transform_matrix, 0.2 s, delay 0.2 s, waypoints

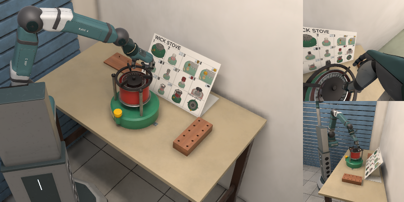R 159 -526 316, 25 7 -97, -21 -97 -13, 42, tips 15 8 124, 15 86 125, 6 43 74. Base. Camera -1178 -327 1427, 70 -13 -70, -18 -98 0
matrix: 0.945 -0.214 0.249 0.159 -0.238 -0.968 0.074 -0.526 0.225 -0.129 -0.966 0.316; gripper: 0.042; thumb: 0.015 0.008 0.124; index: 0.015 0.086 0.125; middle: 0.006 0.043 0.074
base: 0.000 0.000 0.000

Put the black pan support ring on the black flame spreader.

matrix: 0.996 0.025 0.083 0.150 0.022 -0.999 0.035 -0.463 0.084 -0.033 -0.996 0.336; thumb: 0.015 0.008 0.125; index: 0.015 0.085 0.125
